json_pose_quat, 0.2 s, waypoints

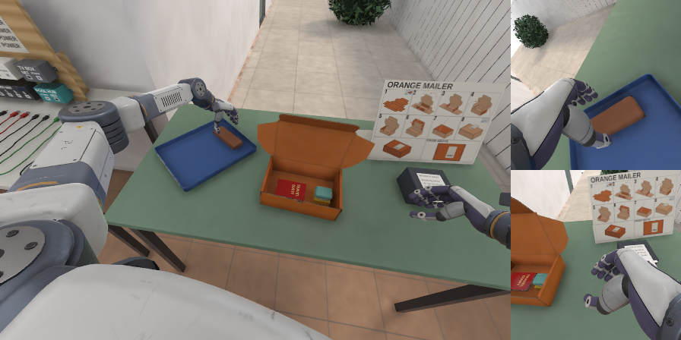R 529 -242 943, 4 64 -77, 100 -6 0, 39, tips 15 20 124, 21 74 125, 4 74 125, -12 75 122, -27 77 109. L 701 414 866, 0 0 -100, -92 39 0, 76, tips 15 -2 125, 21 -92 126, 4 -92 125, -13 -93 122, -27 -91 108. Base. Head 24 51. Camera 119 30 1410, 58 25 -77, 40 -92 0
{"right": {"position": [0.529, -0.242, 0.943], "rotation": [0.235, -0.685, -0.643, -0.249], "gripper": 0.039, "thumb": [0.015, 0.020, 0.124], "index": [0.021, 0.074, 0.125], "middle": [0.004, 0.074, 0.125], "ring": [-0.012, 0.075, 0.122], "little": [-0.027, 0.077, 0.109]}, "left": {"position": [0.701, 0.414, 0.866], "rotation": [0.001, -0.552, 0.834, -0.002], "gripper": 0.076, "thumb": [0.015, -0.002, 0.125], "index": [0.021, -0.092, 0.126], "middle": [0.004, -0.092, 0.125], "ring": [-0.013, -0.093, 0.122], "little": [-0.027, -0.091, 0.108]}, "base": [0.000, 0.000, 0.000], "head": [0.412, 0.882]}

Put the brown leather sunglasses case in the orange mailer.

{"right": {"position": [0.530, -0.242, 0.942], "index": [0.021, 0.074, 0.126], "ring": [-0.012, 0.076, 0.122]}, "left": {"position": [0.701, 0.415, 0.836], "gripper": 0.077, "thumb": [0.015, -0.001, 0.125], "index": [0.021, -0.093, 0.126], "middle": [0.004, -0.093, 0.125], "ring": [-0.012, -0.094, 0.122], "little": [-0.028, -0.094, 0.108]}}
